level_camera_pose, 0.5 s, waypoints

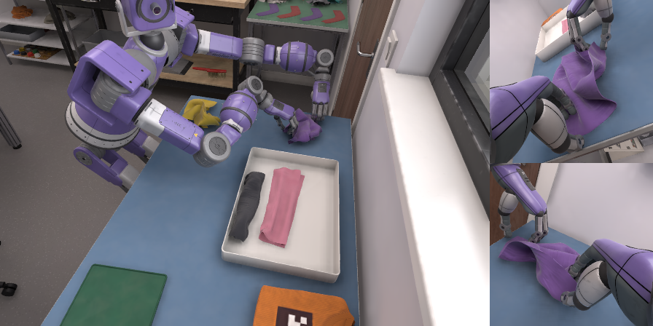R 185 728 965, 24 96 11, 93 -20 -32, 15, tips 15 31 124, 21 61 126, 4 61 126, -12 61 122. L 312 747 1077, 1 100 0, 6 0 100, 36, tips 15 -21 124, 21 -72 125, 4 -72 125, -13 -73 122. Base. Camera 762, 2 69 72, 100 -3 0
R546682491524596511593480468015t500500500i500500500m500500500r500500500 L578687519501600500506500600036t500500500i500500500m500500500r500500500 B500500500

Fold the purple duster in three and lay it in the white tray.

R546682491524596511593480468000t500509500i500489500m500488500r500488500
